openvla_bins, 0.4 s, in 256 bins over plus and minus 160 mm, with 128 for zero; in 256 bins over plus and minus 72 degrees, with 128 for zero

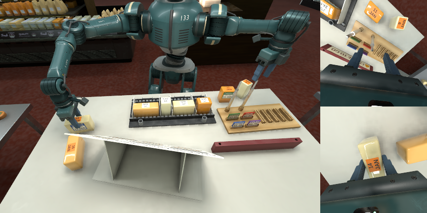R -387 70 674, 1 69 73, 19 71 -68, 47. L 434 -132 612, 2 68 73, 91 -31 26, 57. Base. Camera 595, -2 -69 -73

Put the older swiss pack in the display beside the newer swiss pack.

128 124 123 128 128 128 95 128 128 128 128 128 128 132 128 128 128
